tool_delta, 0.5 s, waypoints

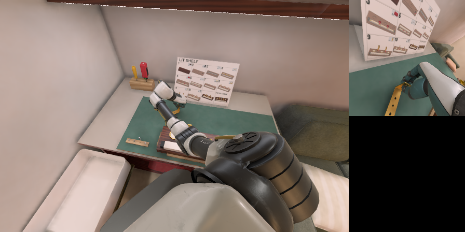R 33 640 574, 0 100 0, 91 0 41, 0, tips 15 39 124, 25 51 126, 5 52 125, -9 40 58, -21 40 53. Base. Head -38 52. Camera 711, 0 79 61, 100 0 0

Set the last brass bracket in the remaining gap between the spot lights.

R486549456503497450500t503521491i496489495m500491495r500501498l500501499 B500500500 E500500
